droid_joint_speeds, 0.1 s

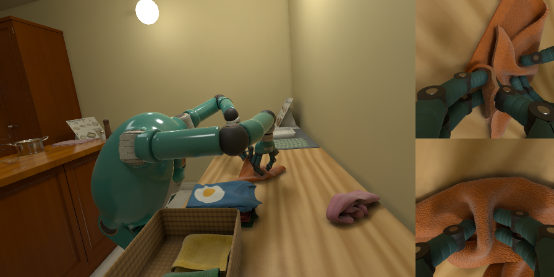R joints 119 34 -72 83 99 -85 -140, 500 73 810, -12 18 -98, -82 -57 -1, 19, tips 0 -18 146, 12 17 147, -12 19 147. L joints 129 91 -93 141 -97 54 38, 438 144 842, 32 -34 -88, 62 -63 47, 0, tips 0 9 146, 12 -5 147, -12 -3 147. Torso joints 320. Base. Camera 512 -887 1156, -24 95 -18, 97 22 -12

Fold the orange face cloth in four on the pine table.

[0.00, 0.00, 0.00, 0.00, 0.00, 0.00, 0.00, 0.93, 0.000, 0.016, 0.000, 0.000, -0.017, 0.000, 0.000, -0.019, 0.000, 0.00, 0.00, 0.00, 0.00, 0.00, 0.00, 0.00, 1.00, 0.000, 0.000, 0.000, 0.000, 0.000, 0.000, 0.000, 0.000, 0.000, 0.000, 0.000, 0.000, 0.00]
